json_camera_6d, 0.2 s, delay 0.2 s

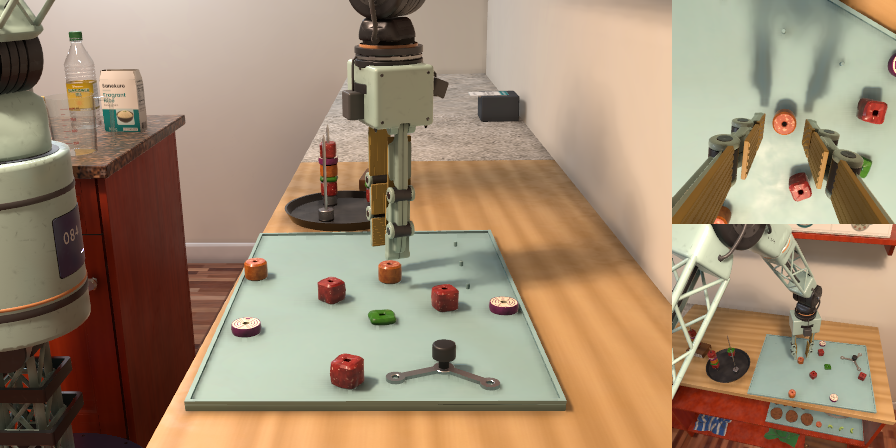R 75 15 1116, 2 95 31, 29 29 -91, 49. Base. Camera 1308, -3 -95 -30
{"arm": {"position": [0.075, 0.015, 1.116], "rotation": [0.957, -0.112, 0.269, 0.290, 0.289, -0.912], "gripper": 0.049}, "base": [0.000, 0.000, 0.000]}

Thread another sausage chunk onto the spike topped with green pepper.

{"arm": {"position": [0.075, 0.029, 1.121], "rotation": [0.956, -0.111, 0.271, 0.292, 0.279, -0.915], "gripper": 0.049}, "base": [0.000, 0.000, 0.000]}
